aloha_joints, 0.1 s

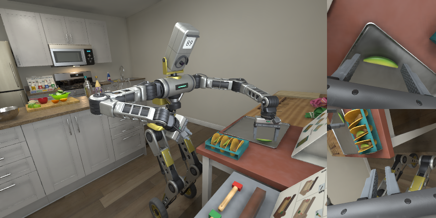R joints 88 86 -99 122 -52 55 -159, 334 -206 118, 2 74 -67, -2 -67 -74, 17. L joints 83 30 -94 68 -93 81 -24, 552 191 28, 0 0 -100, -89 -46 0, 87. Torso joints 379. Base. Camera 785 -723 468, -74 61 -29, 65 76 -6
[1.455, 0.517, -1.635, 1.179, -1.615, 1.420, -0.427, 0.79, 1.534, 1.494, -1.736, 2.137, -0.903, 0.959, -2.779, 0.16, 0.379, 0.000, 0.000, 0.000]

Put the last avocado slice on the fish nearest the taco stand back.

[1.438, 0.511, -1.640, 1.169, -1.624, 1.403, -0.428, 0.79, 1.534, 1.494, -1.736, 2.137, -0.903, 0.959, -2.779, 0.16, 0.380, 0.000, 0.000, 0.000]
